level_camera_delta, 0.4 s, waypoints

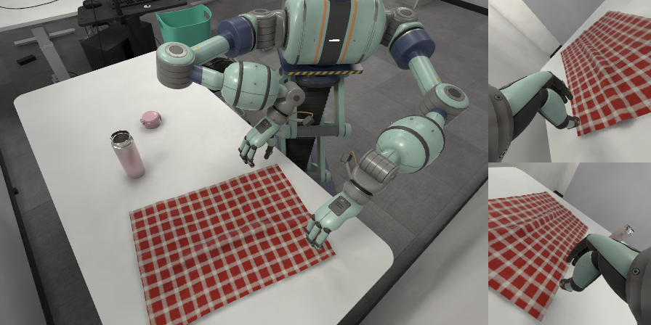R 56 653 562, -1 100 -2, -86 -2 -51, 40, tips 15 19 125, 21 75 125, 4 75 125, -12 76 122. L 208 656 318, 4 99 -10, 86 2 51, 41, tips 15 -19 125, 21 -75 125, 4 -75 125, -12 -75 122. Camera 740, 1 77 64, 100 -2 0

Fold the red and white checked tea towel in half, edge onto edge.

R532518510500515499501t500500500i500500501m500500500r500499500 L496520486499516499501t500501500i500500501m500500500r500500500
